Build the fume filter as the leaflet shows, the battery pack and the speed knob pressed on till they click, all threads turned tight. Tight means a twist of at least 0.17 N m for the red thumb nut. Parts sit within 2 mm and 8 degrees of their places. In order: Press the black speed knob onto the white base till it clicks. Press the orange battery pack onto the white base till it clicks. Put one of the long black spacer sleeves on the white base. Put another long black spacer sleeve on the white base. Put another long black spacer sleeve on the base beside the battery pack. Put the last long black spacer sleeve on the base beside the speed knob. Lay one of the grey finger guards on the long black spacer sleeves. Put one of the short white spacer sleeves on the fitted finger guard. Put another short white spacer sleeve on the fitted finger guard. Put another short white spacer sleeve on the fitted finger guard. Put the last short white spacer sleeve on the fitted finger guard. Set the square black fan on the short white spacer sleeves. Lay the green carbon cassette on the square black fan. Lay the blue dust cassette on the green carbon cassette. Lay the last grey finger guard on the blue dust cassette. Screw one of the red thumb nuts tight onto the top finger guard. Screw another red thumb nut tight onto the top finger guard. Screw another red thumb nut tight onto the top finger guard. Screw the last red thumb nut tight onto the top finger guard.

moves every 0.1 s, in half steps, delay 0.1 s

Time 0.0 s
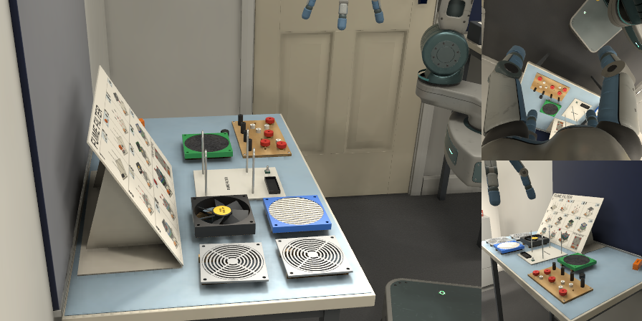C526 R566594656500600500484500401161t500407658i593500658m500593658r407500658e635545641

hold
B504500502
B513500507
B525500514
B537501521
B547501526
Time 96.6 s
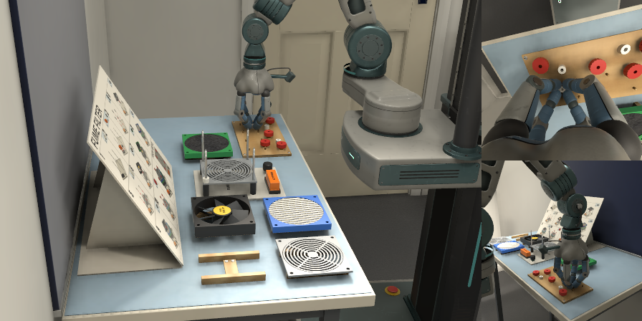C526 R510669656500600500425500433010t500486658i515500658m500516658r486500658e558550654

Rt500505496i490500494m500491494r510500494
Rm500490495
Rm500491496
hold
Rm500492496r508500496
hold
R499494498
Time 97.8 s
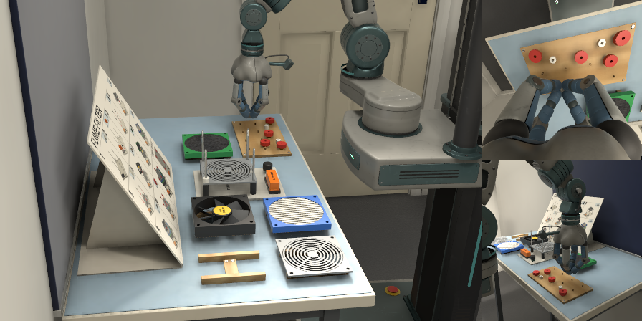C526 R507656649499600500425499433008t500487657i514500657m500514657r486500657e564547653

R457412402
R453430391
R450452381
R448478378
R447494376
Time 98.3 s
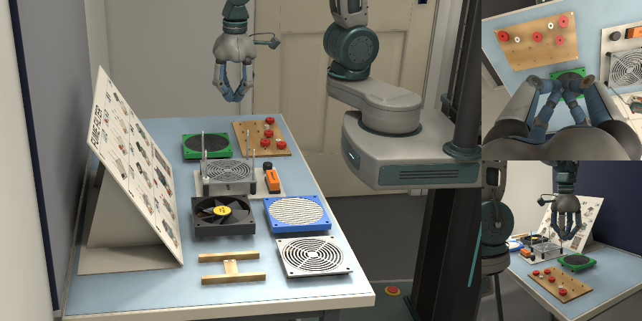C526 R496637622499600500425500433008t500487657i514500657m500514657r486500657e562546645

R447500376
R450500381
R453500391
R463500413
R477500442e468518467
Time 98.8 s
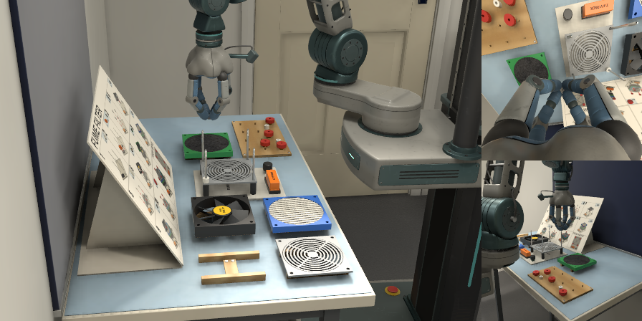C526 R483637591500600500425500433008t500487657i514500657m500514657r486500657e543549628

R488504470
R495512491
R498514497
R500508500
hold
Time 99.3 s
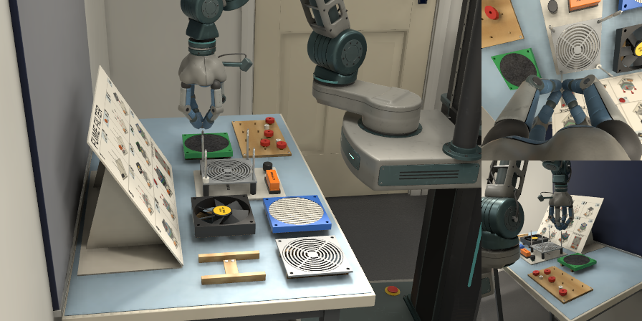C526 R480639585500600500425500433008t500487657i514500657m500514657r486500657e538552623

hold
hold
R500502500
R499506498
R499510498
R500512500
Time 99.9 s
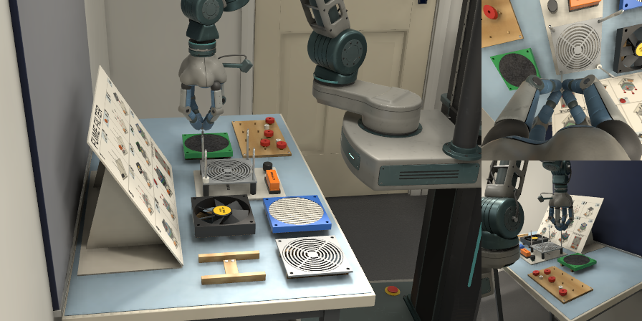C526 R480640585500600500425499433008t500487657i514500657m500514657r486500657e537552623

R501512502
R500512500
hold
hold
hold
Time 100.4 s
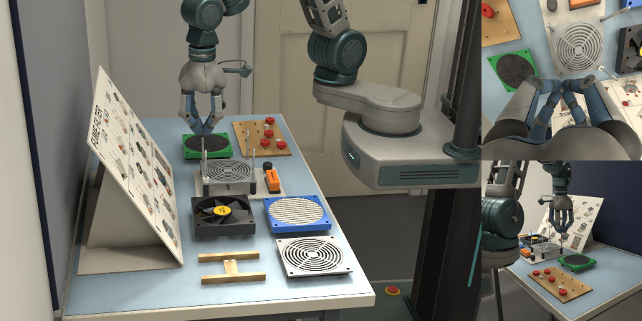C526 R480643585500600500425500433008t500487657i514500657m500514657r486500657e537552622

R500508500
R498520501502500499500
R498540501
R500556500
R501562502
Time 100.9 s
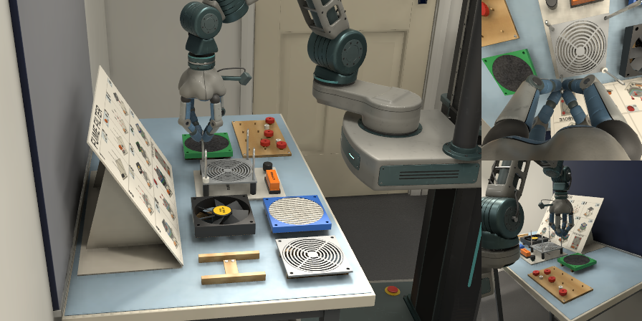C526 R480649585500600500425501433008t500487657i514500657m500514657r486500657e535553621

R501560502
R502546499
R500528500t500503498i494500497m500493496r506500497
R500512500t500501500i498500499m500498499r502500499
Rt500499500i501500500m500501500r499500500
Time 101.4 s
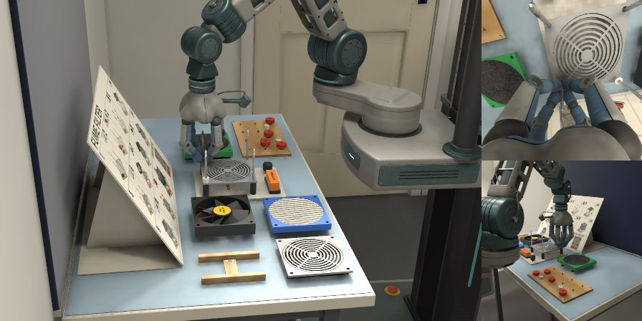C526 R480661585500600501425501433009t500487657i514500657m500514657r486500657e531557618

Rt500497500i503500500m500503500r497500500
Rt500495500i505500500m500505500r495500500
Rt500493500i507500500m500507500r493500500
Ri507500500m500504500r495500500
Ri507500501
Ri503500501
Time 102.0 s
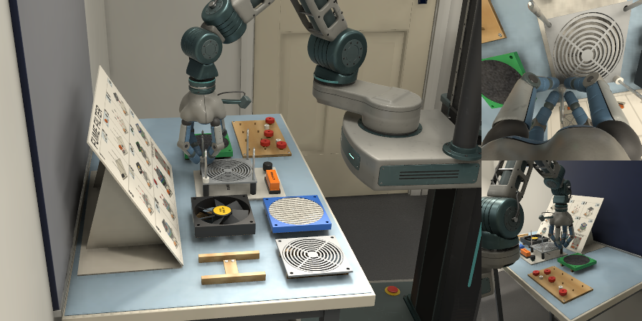C526 R480661585500600500425500433022t500480657i520500657m500521657r480500657e531557618

Ri501500501m500500501
hold
hold
R500486500
R500466500i500500501
R500434500i499500500
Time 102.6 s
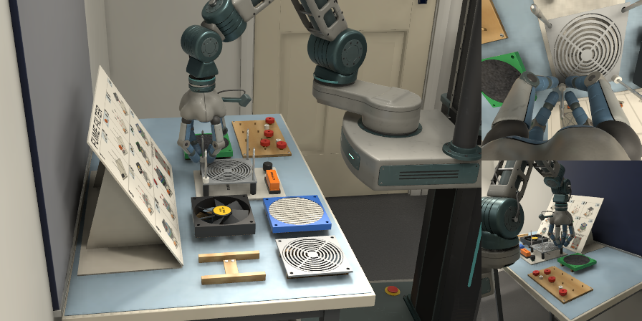C526 R480659585500600500425500433024t500479657i523500658m500521658r479500657e531556619

R501412502
R501408502
R503420505
R512448521500502500500
R523474542500504500500
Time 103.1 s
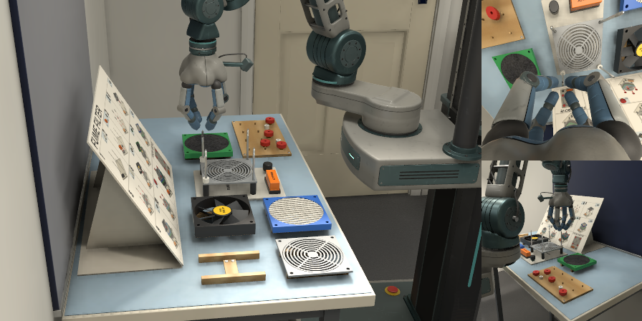C526 R481638586500600500425500433024t500479657i522500658m500521658r479500657e538551623

R538490568500508500500
R549498587500510500500
R556500601499510498500
R561500606501510497500
R562500607502512499500
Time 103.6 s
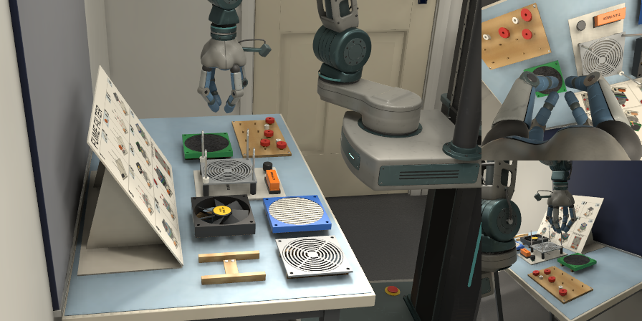C526 R493636607499600499420499439024t500479657i522500658m500521658r479500657e552547636

R561502606502512499500
R559512607500512500500
R558526605499512498500
R555550600501510497500
R551570591502510499500
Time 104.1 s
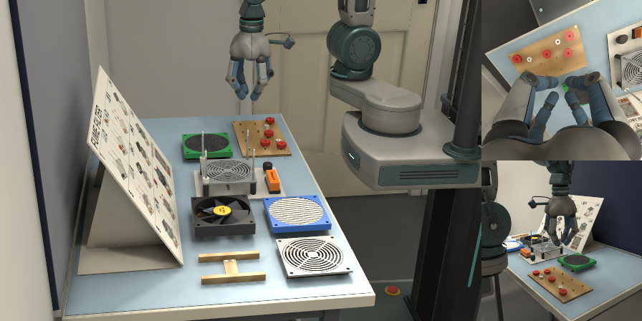C526 R509640635500600499414499448024t500479657i522500658m500521658r479500657e572545649

R546584582502508499500
R543584572502508499500
R532568553500506500500e487508518
R519546535501504502500e491508517
R510522517e496506509
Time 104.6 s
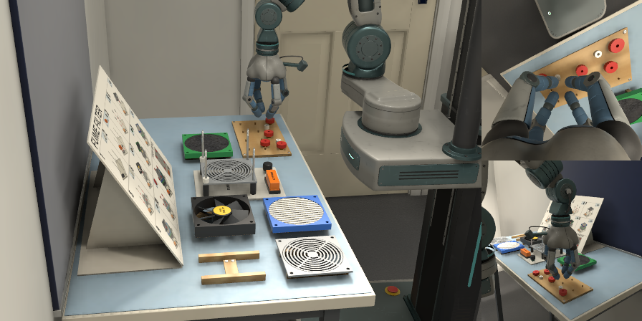C526 R519660654500600499411500454024t500479657i522500658m500521658r479500657e573546653

R502506503
hold
hold
R497510499
R499520498
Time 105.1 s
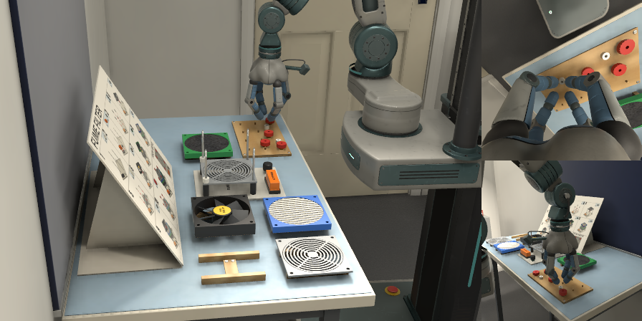C526 R520662655499600500411500455024t500479657i522500658m500521658r479500657e573547655

R500530500
R500534500
R500528500
R500516500
R500508500
